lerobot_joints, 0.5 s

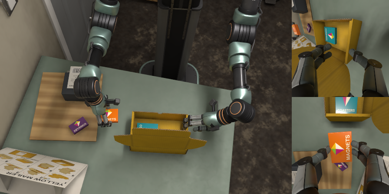R joints 17 14 85 25 -103 -3, 505 -284 150, -1 19 -98, 100 7 0, 48, tips 0 -32 145, 12 33 146, -12 34 146. L joints 20 -4 69 36 -88 -89, 527 54 127, 0 -64 -77, 0 77 -64, 44, tips 0 31 146, 12 -30 147, -12 -30 147. Torso joints 881. Base. Camera 971 -113 1278, -44 -2 -90, -6 100 1
{"right_j1.pos": 17.0, "right_j2.pos": 13.8, "right_j3.pos": 85.2, "right_j4.pos": 24.7, "right_j5.pos": -102.8, "right_j6.pos": -2.5, "right_grip.pos": 38, "right_thumb_x.pos": 0.0, "right_thumb_y.pos": -31.8, "right_thumb_z.pos": 144.6, "right_index_x.pos": 11.5, "right_index_y.pos": 33.4, "right_index_z.pos": 146.4, "right_middle_x.pos": -11.5, "right_middle_y.pos": 33.8, "right_middle_z.pos": 146.1, "left_j1.pos": 20.2, "left_j2.pos": -4.2, "left_j3.pos": 69.4, "left_j4.pos": 35.9, "left_j5.pos": -88.5, "left_j6.pos": -89.3, "left_grip.pos": 35, "left_thumb_x.pos": 0.0, "left_thumb_y.pos": 31.3, "left_thumb_z.pos": 145.6, "left_index_x.pos": 11.5, "left_index_y.pos": -29.9, "left_index_z.pos": 146.5, "left_middle_x.pos": -11.5, "left_middle_y.pos": -29.8, "left_middle_z.pos": 146.6, "t1.pos": 881.3, "forward.pos": 0.0, "left.pos": 0.0, "turn_left.pos": 0.0}

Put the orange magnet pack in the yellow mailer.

{"right_j1.pos": 18.7, "right_j2.pos": -2.3, "right_j3.pos": 79.2, "right_j4.pos": 8.9, "right_j5.pos": -97.7, "right_j6.pos": 0.5, "right_grip.pos": 27, "right_thumb_x.pos": 0.0, "right_thumb_y.pos": -0.2, "right_thumb_z.pos": 132.8, "right_index_x.pos": 11.5, "right_index_y.pos": 4.6, "right_index_z.pos": 138.3, "right_middle_x.pos": -11.5, "right_middle_y.pos": 7.1, "right_middle_z.pos": 139.1, "left_j1.pos": 20.2, "left_j2.pos": -4.2, "left_j3.pos": 69.4, "left_j4.pos": 36.0, "left_j5.pos": -88.5, "left_j6.pos": -89.4, "left_grip.pos": 35, "left_thumb_x.pos": 0.0, "left_thumb_y.pos": 30.9, "left_thumb_z.pos": 145.6, "left_index_x.pos": 11.5, "left_index_y.pos": -30.1, "left_index_z.pos": 146.5, "left_middle_x.pos": -11.5, "left_middle_y.pos": -30.1, "left_middle_z.pos": 146.6, "t1.pos": 881.3, "forward.pos": 0.1, "left.pos": -0.1, "turn_left.pos": 0.0}
